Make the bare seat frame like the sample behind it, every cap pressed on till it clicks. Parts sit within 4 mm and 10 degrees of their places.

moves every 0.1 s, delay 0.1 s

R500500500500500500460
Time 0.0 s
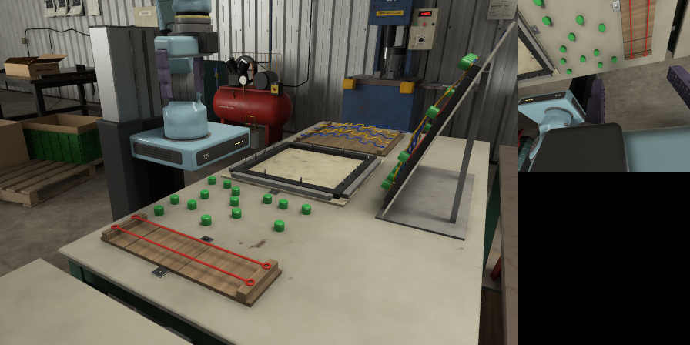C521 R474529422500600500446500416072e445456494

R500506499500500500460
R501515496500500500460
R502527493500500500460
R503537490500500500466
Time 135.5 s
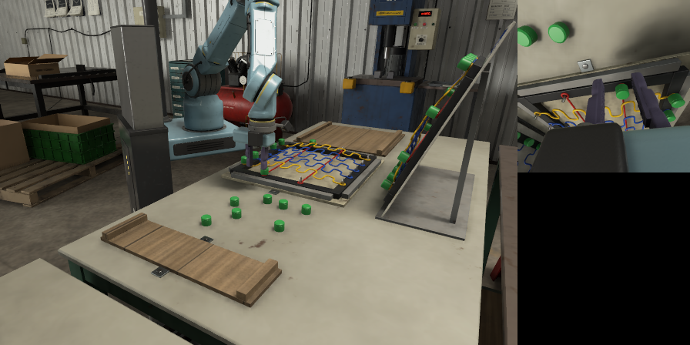C521 R503584465500600500415500553032e501473523

R476502458
R479506463
R484509471
R490511482
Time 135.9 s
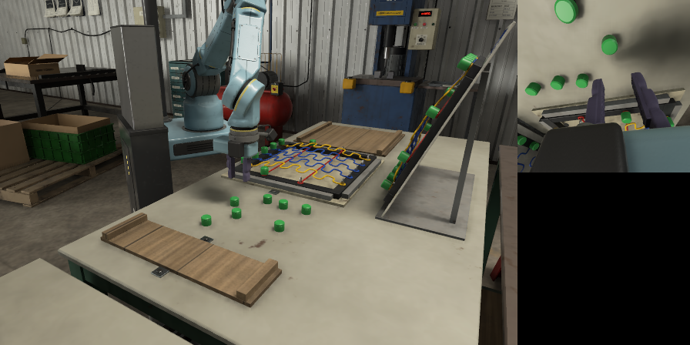C521 R493586448500600500415500553032e495481511

R495511491
R499506497
R500502499
hold
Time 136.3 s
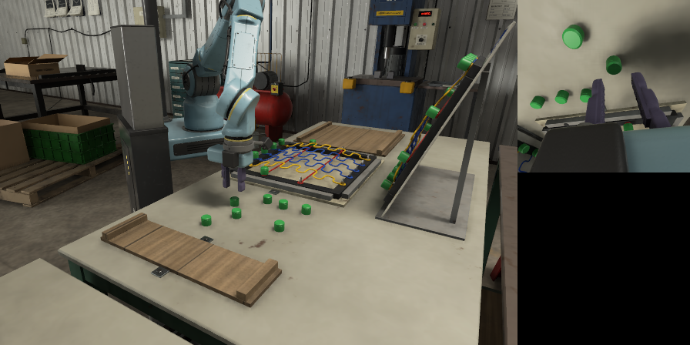C521 R491589445500600500415500553032e493485507

hold
R500507500
R500514501
R499517501
R499516500
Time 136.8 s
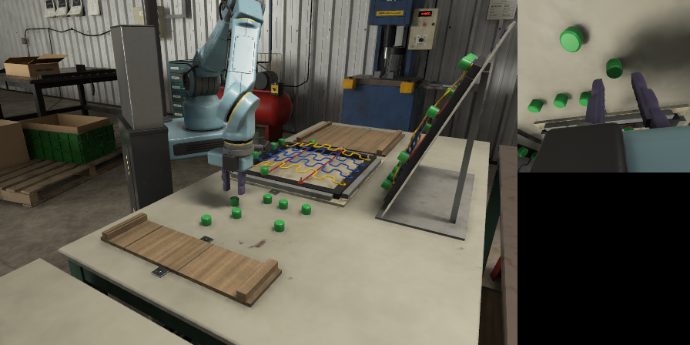C521 R491592445500600500415500553032e494487505

R499513500500501500500
R499509501
hold
hold
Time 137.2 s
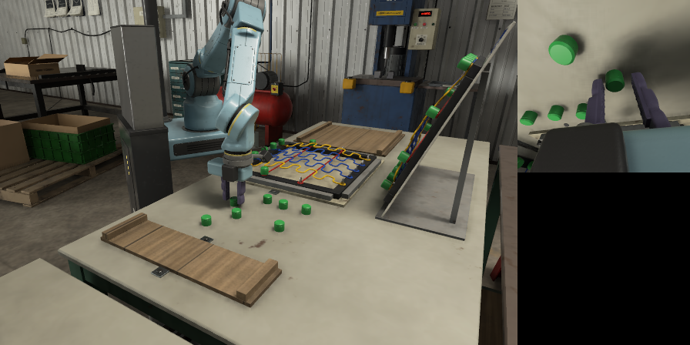C521 R491598445500600500416500554032e494490503

hold
R500500500500500500468
hold
hold
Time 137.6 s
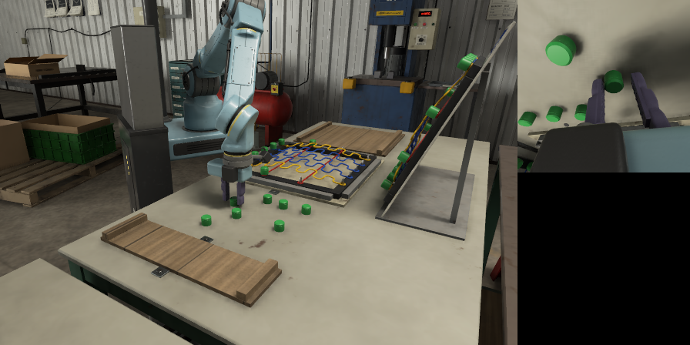C521 R490598445500600500416500554029e494490503

hold
hold
hold
R501495500
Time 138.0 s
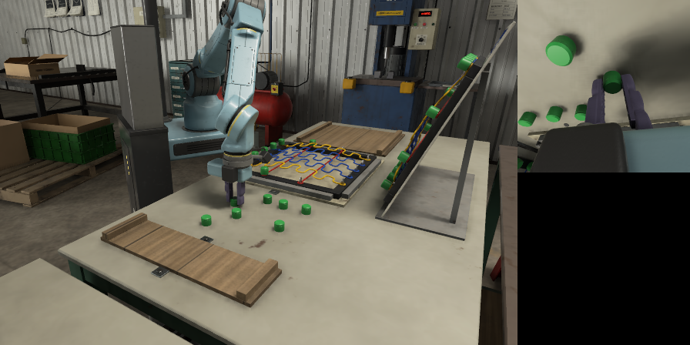C521 R490598445500600500416500554021e494490503

R501486500
R505475502
R513466507
R524469513
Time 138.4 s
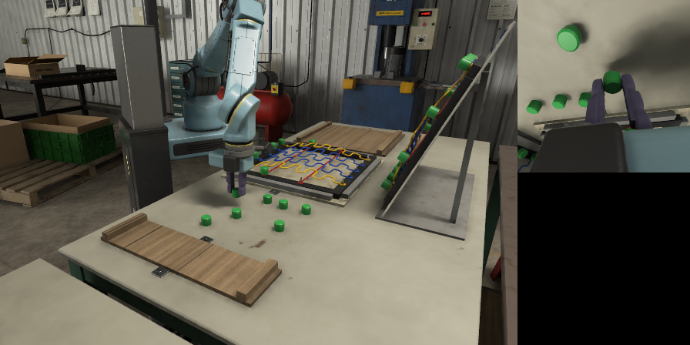C521 R492590446500600500416500554021e494487506

R534480518
R541491520
R543497521
R543500522
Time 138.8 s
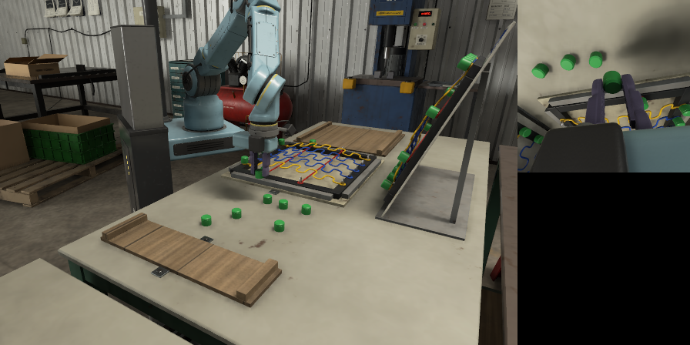C521 R508583453500600500416500554021e501481515

R542501522
R539501521
R534502518
R526505513
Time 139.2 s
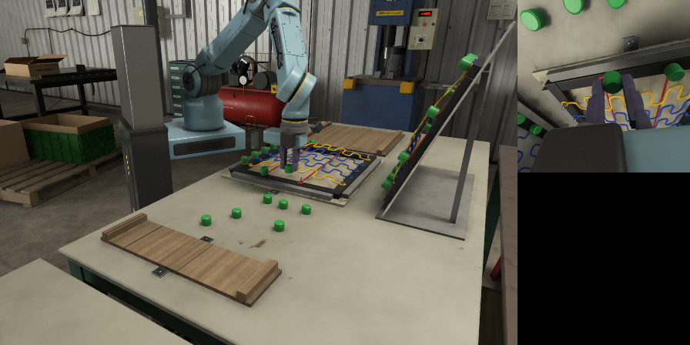C521 R526583462500600500416500554021e511481523

R515507508
R507506504
R502503501
R501501500
